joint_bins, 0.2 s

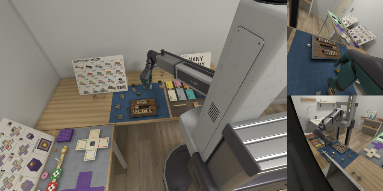R joints -21 81 177 34 -97 -114, 562 304 90, -2 0 -100, -70 71 1, 20, tips 15 20 122, 16 74 123, 6 36 86, -8 31 78, -18 32 70. Torso joints 692. Base. Camera -271 419 848, 69 -6 -72, -17 -98 -8

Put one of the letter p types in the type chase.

147 128 134 134 143 142 55 128 128 128 128 128 128 128 128 128 128 128 128 128 128 128 128 128 128 128
